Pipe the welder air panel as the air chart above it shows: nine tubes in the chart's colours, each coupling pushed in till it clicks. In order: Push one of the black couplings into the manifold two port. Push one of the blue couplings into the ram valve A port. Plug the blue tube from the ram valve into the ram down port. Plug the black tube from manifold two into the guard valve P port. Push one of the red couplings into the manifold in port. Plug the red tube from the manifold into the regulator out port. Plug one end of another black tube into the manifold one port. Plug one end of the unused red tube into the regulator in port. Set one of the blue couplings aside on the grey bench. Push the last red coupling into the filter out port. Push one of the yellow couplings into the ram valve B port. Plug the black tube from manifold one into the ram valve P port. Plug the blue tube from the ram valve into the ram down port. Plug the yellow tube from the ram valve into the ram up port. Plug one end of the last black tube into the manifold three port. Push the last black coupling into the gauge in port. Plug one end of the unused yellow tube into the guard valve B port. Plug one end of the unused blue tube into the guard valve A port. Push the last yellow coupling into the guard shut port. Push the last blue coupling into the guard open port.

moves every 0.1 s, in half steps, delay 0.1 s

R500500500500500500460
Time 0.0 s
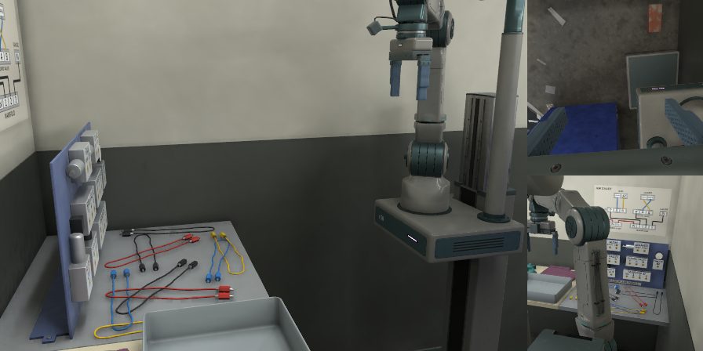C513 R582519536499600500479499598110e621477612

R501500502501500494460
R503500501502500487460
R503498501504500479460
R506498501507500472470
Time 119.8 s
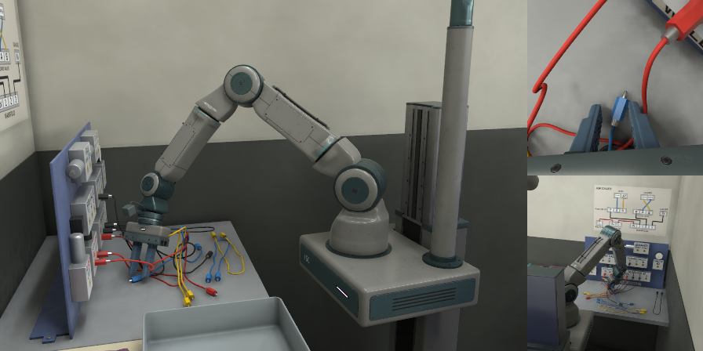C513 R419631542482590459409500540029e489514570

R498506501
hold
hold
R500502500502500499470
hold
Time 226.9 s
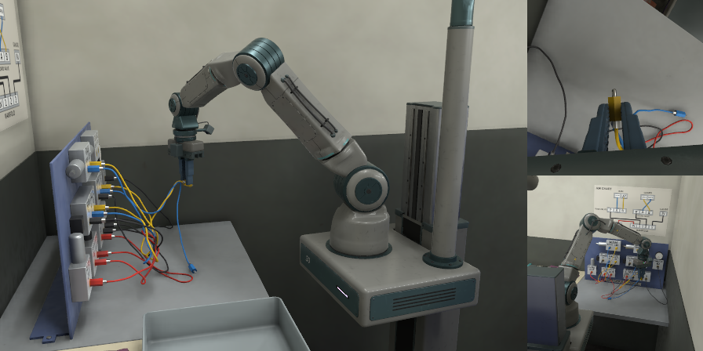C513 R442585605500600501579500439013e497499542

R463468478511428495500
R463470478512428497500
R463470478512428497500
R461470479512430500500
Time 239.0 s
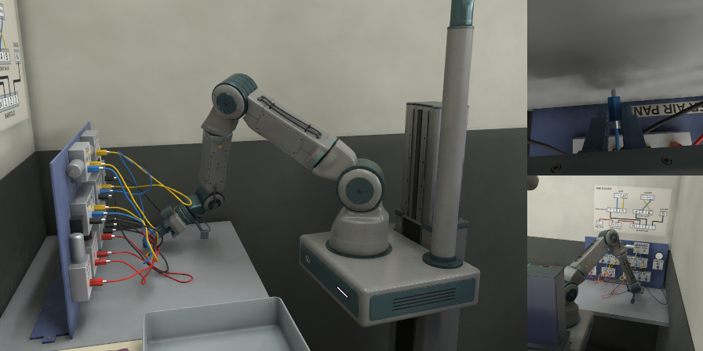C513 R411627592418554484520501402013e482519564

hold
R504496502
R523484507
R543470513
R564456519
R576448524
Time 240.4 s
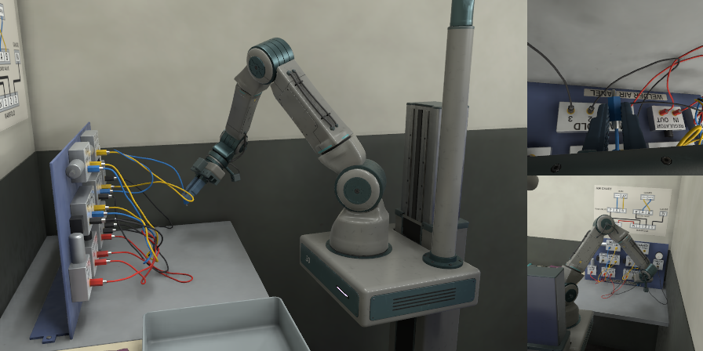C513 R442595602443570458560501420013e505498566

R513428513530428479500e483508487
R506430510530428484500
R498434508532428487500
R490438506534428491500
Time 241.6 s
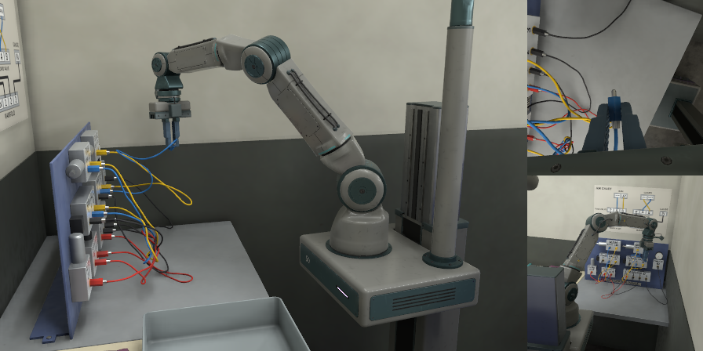C513 R433557606501600498579501562012e502497554

R443472488520430528500
R440482483516430530500
R435496479511430533500
R428506474508430535500
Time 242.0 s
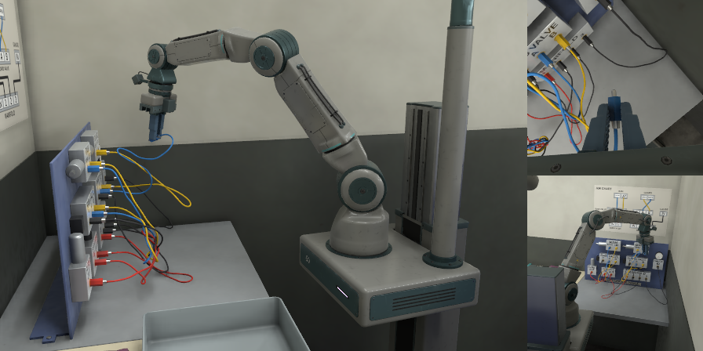C513 R420551604479597508537500593012e507493553

R423516470503432536500
R422522468499438533500
R432526474498458523500
R446524481497480511500
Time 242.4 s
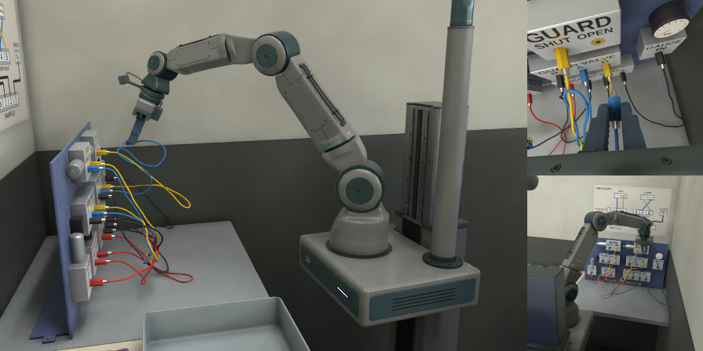C513 R404554598455589495487499599012e507494558

R469514488498492504500
R489504497
hold
hold
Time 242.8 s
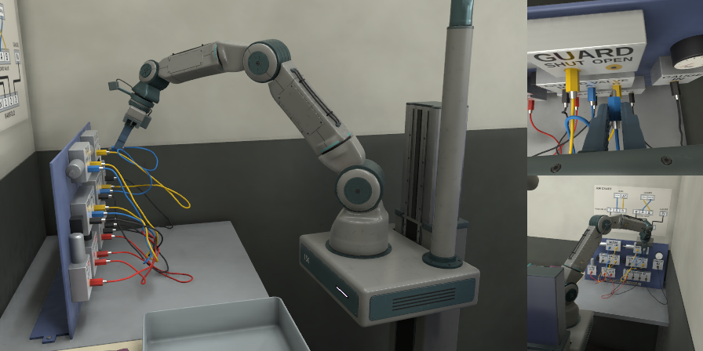C513 R397557595451587489477500597012e502498561

hold
R485502498499500503500
R471504495499498506500
R465506493499498506500
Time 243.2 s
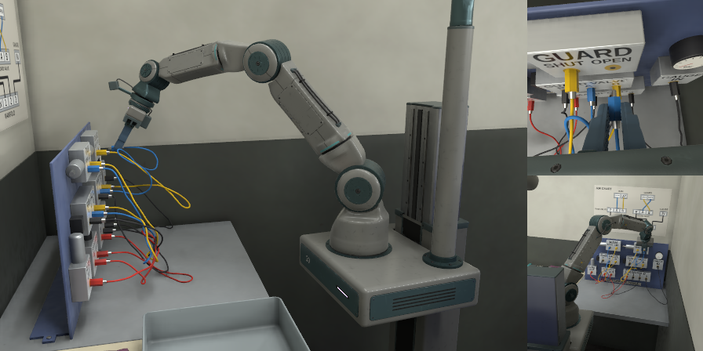C513 R396557595451586489477500597012e502498561

R470502493
R474498492
R477498493
R471502492
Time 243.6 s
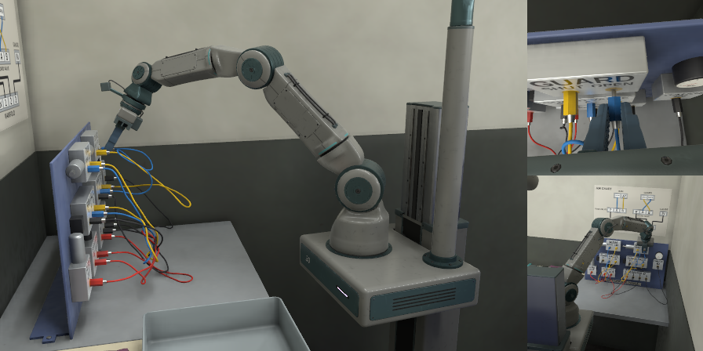C513 R390558594449585488476500597012e498502562

R471502492
R472502493
hold
R489502497
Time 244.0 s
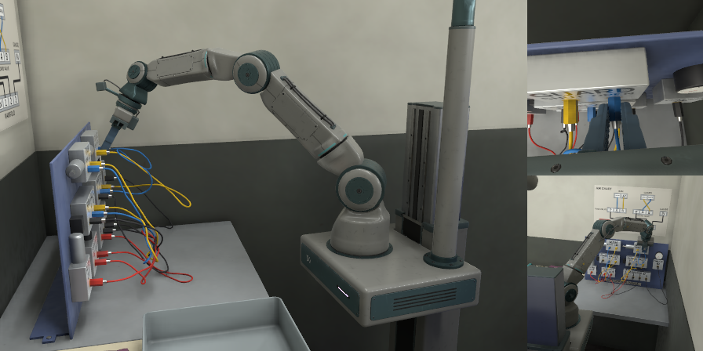C513 R388558594450586488476500597012e495504563

R496502498
R502502499
R504502500
R504502500
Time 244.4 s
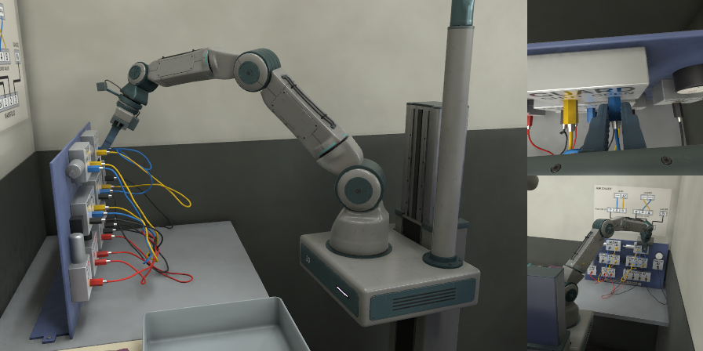C513 R388558594449585488477500597012e496503562

hold
hold
R503502498499498498523
R504502500
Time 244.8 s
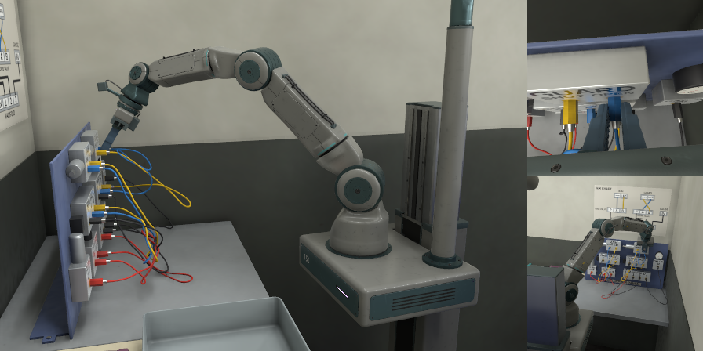C513 R388558593448585488477499597018e497502562

hold
hold
R506488501
R518470503
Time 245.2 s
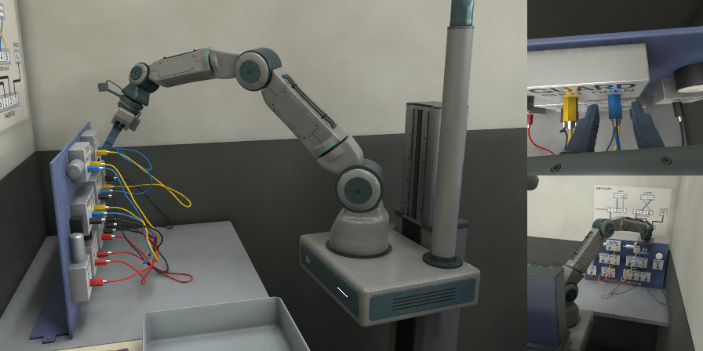C513 R388558594449585487476500597035e497503563

R534448505
R549434507e538468486
R565436502501502497500e551458480
R579452491501502494500e565450476
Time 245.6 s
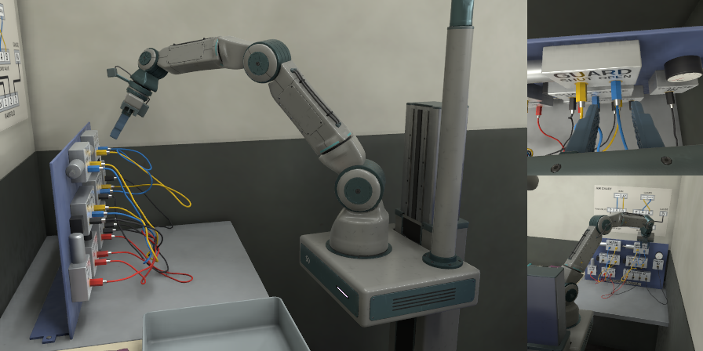C513 R396547595449585488476500597035e502498561

R593470483501500494500e576448472
R598482477503500493500
R600486476502500492500
R599488474502500492500
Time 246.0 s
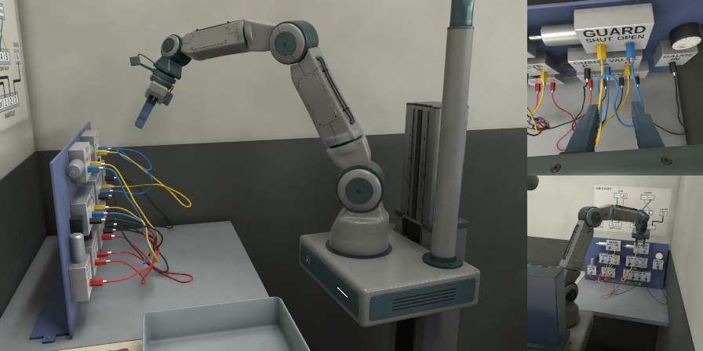C513 R416541591452587489477499597035e518487555

R600490476502500492500
R600490476502500492500
R589490476502500492500
R568492481500502493500
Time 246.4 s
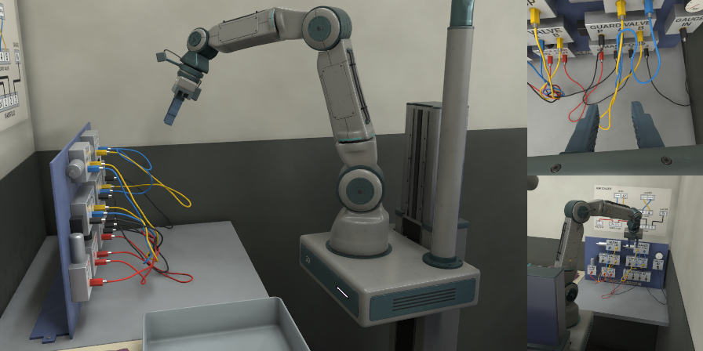C513 R437538585456589490477499597035e537480549

R543496490
hold
hold
hold
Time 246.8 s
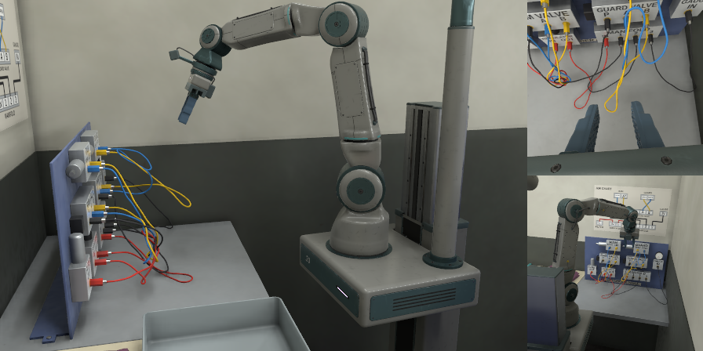C513 R445537583458590491478500598035e547478547

R500500500
hold
hold
hold
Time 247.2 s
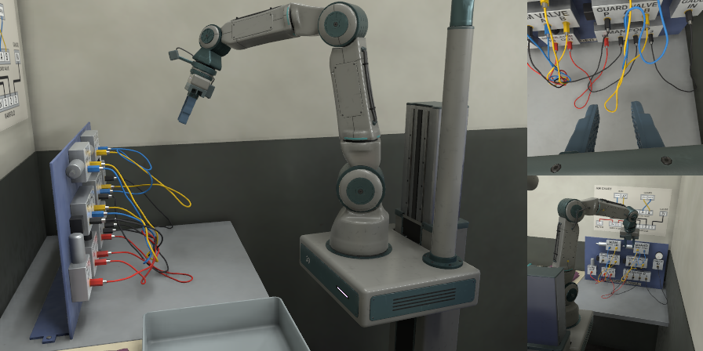C513 R445538583458590491478500598035e546478547

hold
hold
hold
hold
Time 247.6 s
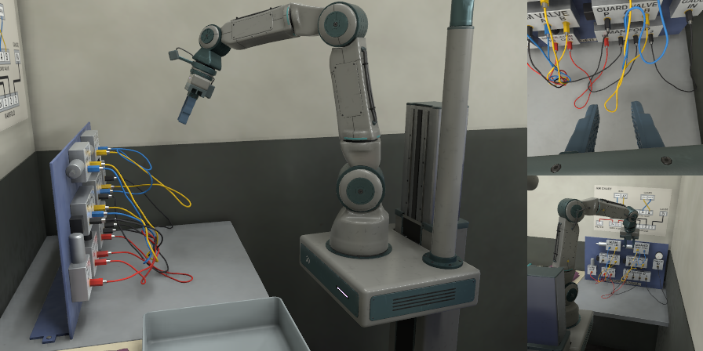C513 R445538583458590491478500598035e546478547

done
